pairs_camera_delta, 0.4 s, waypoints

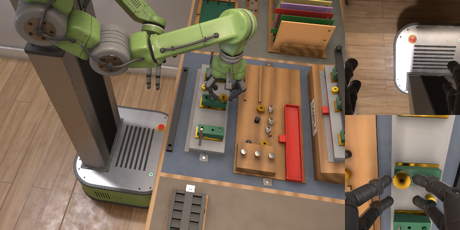R 151 -68 1012, 0 56 83, -100 -7 5, 30, tips 18 -23 147, 18 23 147, -18 23 147, -18 -22 147. L -67 -178 1438, 1 56 83, -16 82 -55, 126, tips 18 74 147, 18 -74 147, -18 -74 147, -18 74 147. Base. Camera 1692, -1 -56 -83

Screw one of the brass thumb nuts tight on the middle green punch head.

R: position x=-8 y=+1 z=-1 rotation rx=+0.3 ry=-15.6 rz=-23.3 grip=-23 thumb thumb_x=+0 thumb_y=+7 thumb_z=-1 index index_x=+0 index_y=-6 index_z=-1 middle middle_x=+0 middle_y=-7 middle_z=-1 ring ring_x=+0 ring_y=+7 ring_z=-1 | L: rotation rx=+0.0 ry=-0.1 rz=+0.0 | base forward=+0 left=+0 turn_left=+0.0
